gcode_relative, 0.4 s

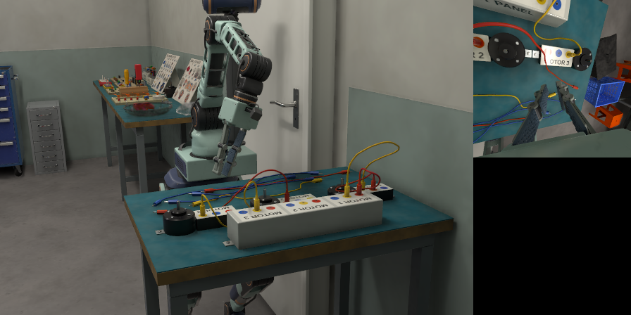R 562 -106 950, 1 -35 -94, 39 -86 33, 22. Base. Camera 1827 -480 1333, -92 30 -26, 32 95 -2

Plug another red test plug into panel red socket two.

G91 G1 X-12.0 Y-48.4 Z-16.1 A-4.8 B13.2 C8.5 S22.2
